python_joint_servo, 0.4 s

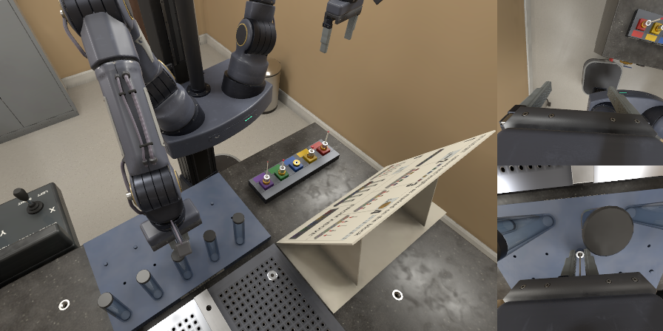R joints 3 29 -26 98 -8 48 -13, 441 -388 39, 0 0 -100, -12 -99 0, 15. L joints -13 -10 -11 109 -22 82 5, 311 301 239, 0 0 -100, 0 -100 0, 110. Torso joints 496. Base. Camera 762 -464 664, -48 43 -77, 67 74 0
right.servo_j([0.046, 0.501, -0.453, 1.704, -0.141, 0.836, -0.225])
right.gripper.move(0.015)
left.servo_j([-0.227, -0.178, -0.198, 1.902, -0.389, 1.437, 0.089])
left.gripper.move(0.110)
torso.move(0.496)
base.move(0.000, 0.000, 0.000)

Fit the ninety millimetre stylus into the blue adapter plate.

right.servo_j([0.034, 0.481, -0.456, 1.698, -0.148, 0.863, -0.219])
right.gripper.move(0.000)
